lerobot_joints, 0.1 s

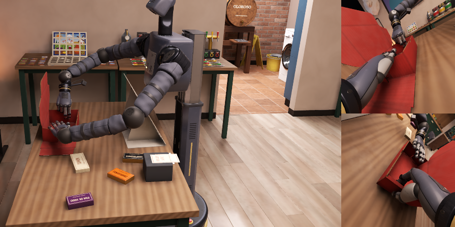R joints 61 49 -81 88 99 -52 -56, 519 -191 39, 4 -6 -100, 14 99 -5, 7, tips 17 32 125, 23 54 124, 6 54 123, -10 42 51, -22 41 51. L joints 47 26 -65 55 132 -56 -88, 553 43 8, -7 -54 -84, -19 83 -52, 26, tips 49 -106 74, 26 -141 101, 5 -154 102, -17 -145 98, -40 -121 86. Torso joints 682. Base. Camera 678 1772 790, -34 -87 -35, -94 35 5
{"right_j1.pos": 61.2, "right_j2.pos": 49.2, "right_j3.pos": -80.9, "right_j4.pos": 87.8, "right_j5.pos": 98.7, "right_j6.pos": -52.3, "right_j7.pos": -55.7, "right_grip.pos": 7, "right_thumb_x.pos": 16.8, "right_thumb_y.pos": 31.9, "right_thumb_z.pos": 125.3, "right_index_x.pos": 23.2, "right_index_y.pos": 53.6, "right_index_z.pos": 124.0, "right_middle_x.pos": 5.6, "right_middle_y.pos": 53.7, "right_middle_z.pos": 122.8, "right_ring_x.pos": -10.1, "right_ring_y.pos": 42.4, "right_ring_z.pos": 51.0, "right_little_x.pos": -22.0, "right_little_y.pos": 41.3, "right_little_z.pos": 50.9, "left_j1.pos": 47.1, "left_j2.pos": 25.6, "left_j3.pos": -65.0, "left_j4.pos": 55.5, "left_j5.pos": 132.5, "left_j6.pos": -56.0, "left_j7.pos": -88.2, "left_grip.pos": 27, "left_thumb_x.pos": 48.8, "left_thumb_y.pos": -105.9, "left_thumb_z.pos": 74.0, "left_index_x.pos": 26.3, "left_index_y.pos": -140.6, "left_index_z.pos": 100.7, "left_middle_x.pos": 4.7, "left_middle_y.pos": -153.8, "left_middle_z.pos": 101.9, "left_ring_x.pos": -17.3, "left_ring_y.pos": -144.5, "left_ring_z.pos": 97.6, "left_little_x.pos": -40.3, "left_little_y.pos": -121.2, "left_little_z.pos": 86.4, "t1.pos": 681.9, "forward.pos": 0.0, "left.pos": 0.0, "turn_left.pos": 0.0}

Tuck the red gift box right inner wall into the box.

{"right_j1.pos": 59.4, "right_j2.pos": 48.5, "right_j3.pos": -80.2, "right_j4.pos": 84.5, "right_j5.pos": 102.3, "right_j6.pos": -53.2, "right_j7.pos": -58.9, "right_grip.pos": 0, "right_thumb_x.pos": 15.8, "right_thumb_y.pos": 39.9, "right_thumb_z.pos": 123.3, "right_index_x.pos": 22.2, "right_index_y.pos": 52.5, "right_index_z.pos": 122.8, "right_middle_x.pos": 5.6, "right_middle_y.pos": 53.6, "right_middle_z.pos": 122.8, "right_ring_x.pos": -10.1, "right_ring_y.pos": 42.4, "right_ring_z.pos": 53.0, "right_little_x.pos": -21.2, "right_little_y.pos": 41.4, "right_little_z.pos": 50.7, "left_j1.pos": 46.9, "left_j2.pos": 24.4, "left_j3.pos": -65.3, "left_j4.pos": 52.9, "left_j5.pos": 132.3, "left_j6.pos": -56.8, "left_j7.pos": -88.9, "left_grip.pos": 29, "left_thumb_x.pos": 50.5, "left_thumb_y.pos": -104.7, "left_thumb_z.pos": 76.1, "left_index_x.pos": 27.1, "left_index_y.pos": -143.0, "left_index_z.pos": 97.2, "left_middle_x.pos": 4.8, "left_middle_y.pos": -153.8, "left_middle_z.pos": 101.9, "left_ring_x.pos": -17.2, "left_ring_y.pos": -144.0, "left_ring_z.pos": 98.0, "left_little_x.pos": -40.4, "left_little_y.pos": -119.9, "left_little_z.pos": 88.1, "t1.pos": 679.8, "forward.pos": 0.0, "left.pos": 0.0, "turn_left.pos": 0.0}
